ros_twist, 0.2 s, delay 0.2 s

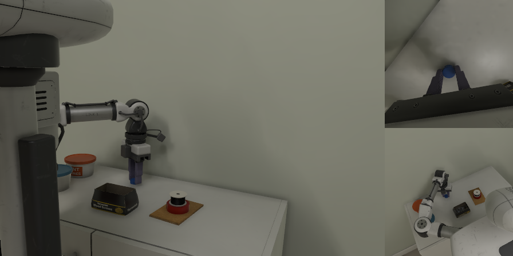R 743 71 822, 0 0 -100, -50 -86 0, 30. Camera -158 -470 1204, 91 36 -20, 37 -93 5

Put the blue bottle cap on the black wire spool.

twist: {linear: {x: -0.050, y: -0.088, z: 0.193}, angular: {x: -0.02, y: 0.02, z: 0.00}}
gripper: {position: 0.025}
